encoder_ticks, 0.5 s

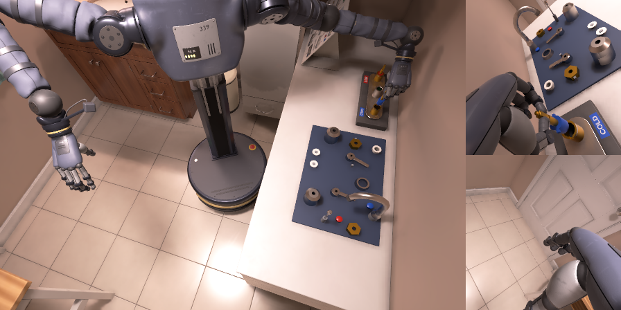R joints 22 123 -52 138 51 -23 61, 351 -409 323, 0 0 -100, 100 0 0, 96, tips 15 -12 123, 21 106 124, 4 106 125, -13 107 122, -28 104 102. L joints -34 48 56 60 97 -85 -92, 212 682 152, 9 -5 -99, -87 48 -10, 0, tips 17 -35 106, 19 -54 109, 7 -45 63, -11 -43 56, -22 -42 51. Torso joints 834. Base. Camera 800 0 1011, -49 3 -87, 21 97 -8
2302,3442,1457,3616,2633,1789,2745,96,15,-12,123,21,106,124,4,106,125,-13,107,122,-28,104,102,1666,2598,2691,2735,3149,1086,1003,0,17,-35,106,19,-54,109,7,-45,63,-11,-43,56,-22,-42,51,834,0,0,2048

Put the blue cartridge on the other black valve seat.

2302,3442,1456,3615,2633,1789,2744,96,15,-12,123,21,106,124,4,106,125,-13,107,122,-28,104,102,1700,2597,2654,2692,3136,1102,964,0,20,-50,99,22,-41,100,7,-44,63,-11,-43,55,-22,-42,51,834,0,0,2048
